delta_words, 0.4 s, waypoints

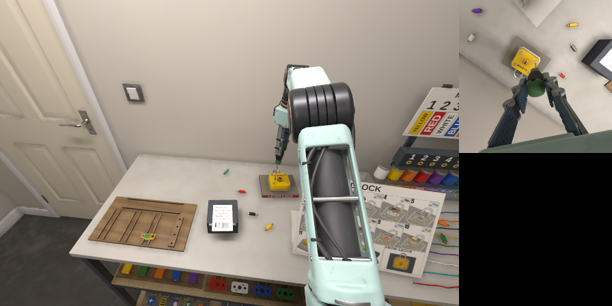R 205 504 649, 0 100 1, -66 0 -76, 31. Base. Camera 773, 0 63 77, 100 0 0

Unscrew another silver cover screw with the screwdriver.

R down 22 cw 5 close 30 B500500500
